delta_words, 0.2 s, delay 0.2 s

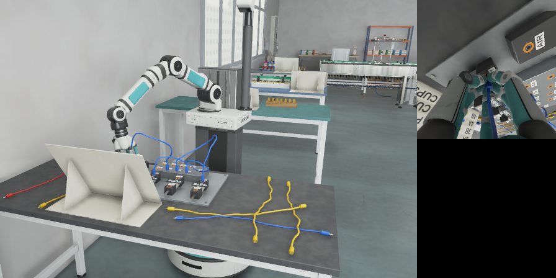R -367 603 1560, 21 97 -7, 95 -22 -21, 8, tips 0 -12 145, 15 -5 146, 8 11 145, -5 8 146, -8 -3 146. Base. Camera 1499, 0 29 96, 100 -1 0

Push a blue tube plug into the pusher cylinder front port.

R up 19 near 1 tipaway 0 open 11t500522485i466511473m481474475r520472472l531511472 B500500500
